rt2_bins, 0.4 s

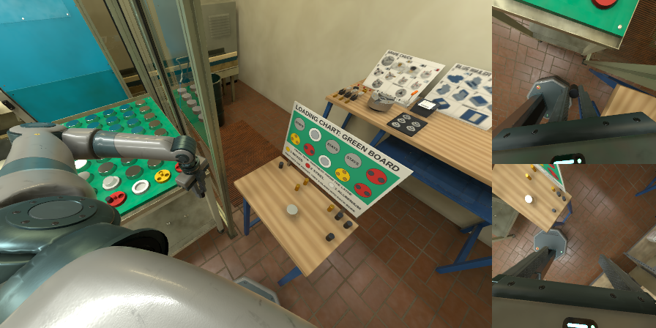R 333 -359 484, 0 0 -100, 0 -100 0, 128. L 385 368 123, 0 0 -100, 100 -4 0, 23. Base. Head 25 50. Camera 124 33 763, 58 27 -77, 42 -91 0

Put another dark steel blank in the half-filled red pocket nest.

0 128 128 128 128 128 128 0 103 201 128 127 128 184 255 128 128 128 128 128
